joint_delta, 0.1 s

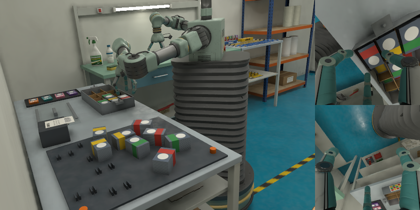R joints 100 48 -82 126 -117 121 134, 385 -204 199, 0 0 -100, 10 100 1, 142, tips 0 -82 147, 71 41 147, -71 41 147. L joints 68 56 -64 119 -144 128 64, 428 288 88, 2 0 -100, 63 77 2, 77, tips 0 46 147, 41 -23 147, -40 -23 147. Torso joints 315. Base. Camera -178 1504 478, 31 -89 -34, -95 -31 -8

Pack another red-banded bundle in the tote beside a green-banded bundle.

R500500500501500500501500 L471597541554537487515501t500501500i500500500m500500500 B500500500
